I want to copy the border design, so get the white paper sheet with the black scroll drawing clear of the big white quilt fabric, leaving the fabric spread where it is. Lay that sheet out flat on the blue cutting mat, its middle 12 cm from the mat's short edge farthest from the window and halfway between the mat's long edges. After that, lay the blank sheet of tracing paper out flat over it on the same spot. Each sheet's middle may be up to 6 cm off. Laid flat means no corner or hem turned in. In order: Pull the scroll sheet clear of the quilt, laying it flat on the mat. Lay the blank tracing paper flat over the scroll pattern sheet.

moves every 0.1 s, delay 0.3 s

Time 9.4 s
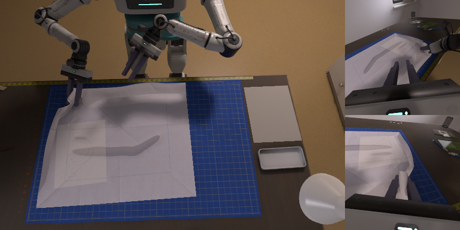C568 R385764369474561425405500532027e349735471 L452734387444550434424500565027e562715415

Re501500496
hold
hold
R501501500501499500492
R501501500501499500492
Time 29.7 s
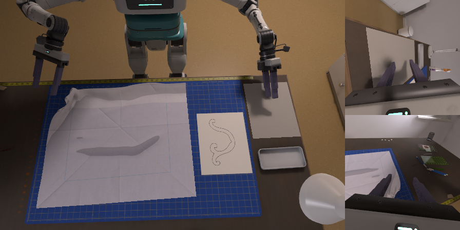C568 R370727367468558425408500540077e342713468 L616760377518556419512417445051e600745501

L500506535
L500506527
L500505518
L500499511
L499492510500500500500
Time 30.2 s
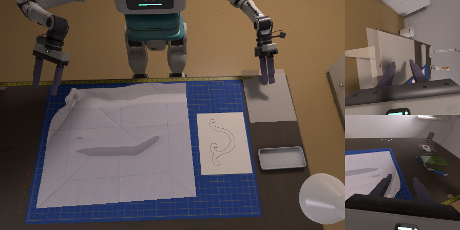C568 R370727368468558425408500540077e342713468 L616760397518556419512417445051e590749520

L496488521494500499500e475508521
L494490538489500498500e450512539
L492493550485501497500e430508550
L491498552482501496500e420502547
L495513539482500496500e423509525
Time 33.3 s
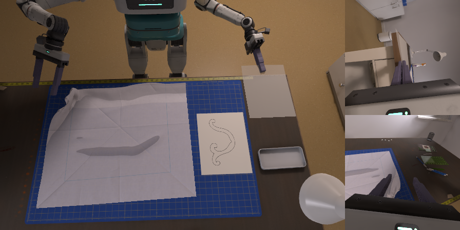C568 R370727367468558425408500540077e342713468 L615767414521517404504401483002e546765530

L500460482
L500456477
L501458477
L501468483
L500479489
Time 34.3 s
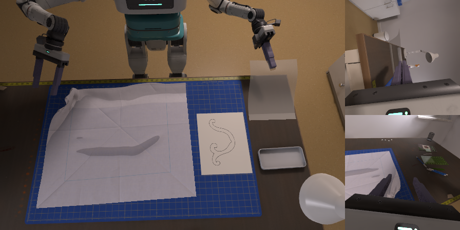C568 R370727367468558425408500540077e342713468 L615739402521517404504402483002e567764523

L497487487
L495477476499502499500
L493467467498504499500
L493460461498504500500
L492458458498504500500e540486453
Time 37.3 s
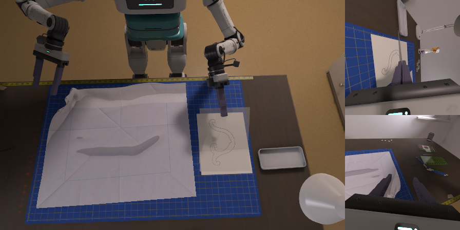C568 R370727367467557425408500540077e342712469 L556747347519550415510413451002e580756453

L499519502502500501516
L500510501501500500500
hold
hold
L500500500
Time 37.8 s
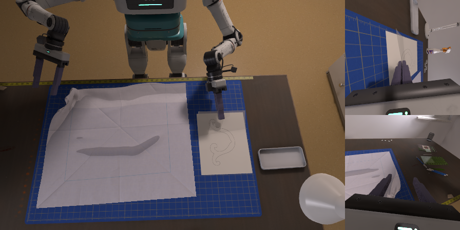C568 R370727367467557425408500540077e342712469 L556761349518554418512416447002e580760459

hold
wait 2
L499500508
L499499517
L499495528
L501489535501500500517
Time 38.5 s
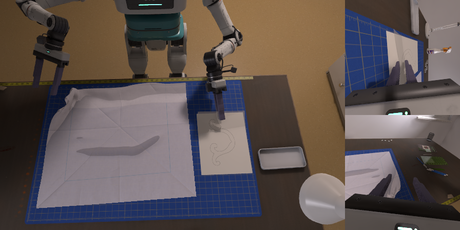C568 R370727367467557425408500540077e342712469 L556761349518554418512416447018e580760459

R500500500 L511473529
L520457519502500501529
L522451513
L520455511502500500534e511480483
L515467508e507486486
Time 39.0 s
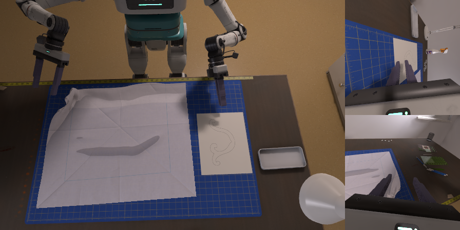C568 R370727367467557425408500540077e342712469 L559752364518555418512417446018e585759467

L510479504
L505490501
hold
hold
hold
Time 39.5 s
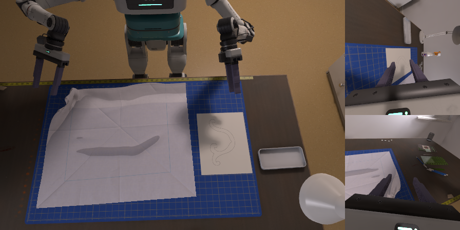C568 R370727367467557425408500540077e342712468 L567734368517557420512418444052e592750460

hold
hold
hold
hold
hold
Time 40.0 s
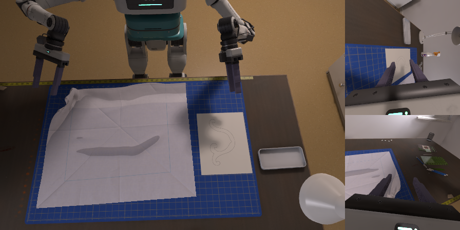C568 R370727367467557425408500540077e342712468 L567733368518557420512418444052e592749459

hold
hold
hold
hold
hold
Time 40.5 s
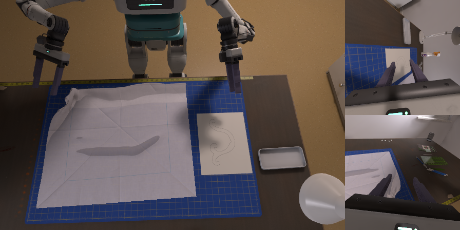C568 R370727367467557425408500540077e342712468 L567734368518557420512418444052e592750460

done
